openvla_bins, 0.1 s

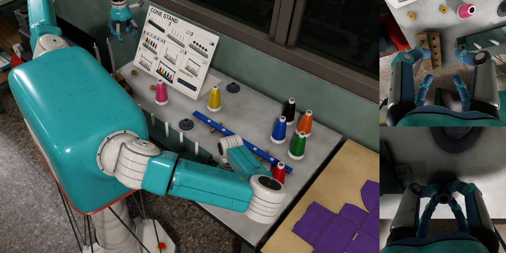R 132 212 1302, 1 70 72, 6 72 -70, 21, tips 0 -15 122, 18 0 122, 0 20 122, -17 0 122. L -259 -366 1447, 1 69 73, 98 15 -16, 58, tips 0 35 123, 35 0 123, 0 -36 123, -36 0 123. Base. Camera 1116, -1 -69 -72

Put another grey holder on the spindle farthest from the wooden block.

125 118 122 128 128 128 13 128 128 128 128 128 128 128 128 128 128 128 128 128 128 128 128 128 128 117 128 128 128 128 128 128 128 128 128 128 128 128 128 128 128
